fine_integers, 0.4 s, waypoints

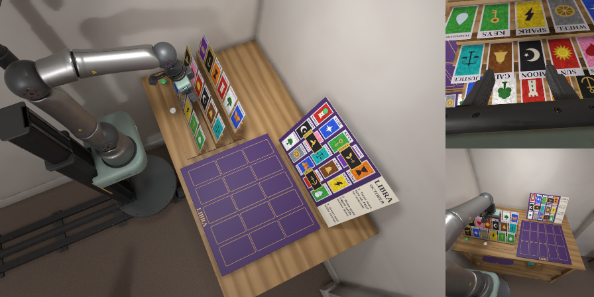R 425 -11 1043, 27 0 -96, 1 100 0, 72. Camera 301 -595 1860, 16 35 -92, 91 -41 0
42522,-1097,104252,193,28733,16,7200

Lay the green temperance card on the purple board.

41106,-10425,97666,410,26561,-107,7200
